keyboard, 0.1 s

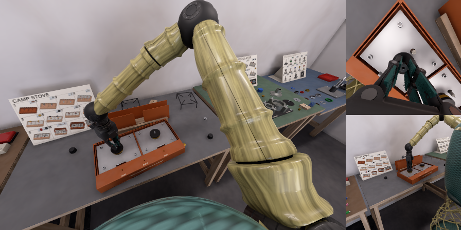R -314 574 394, 0 100 0, 53 -1 85, 18. Base. Head -18 43. Camera 692, 0 68 74, 100 0 0

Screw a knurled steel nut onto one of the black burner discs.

> d1 f1 x8
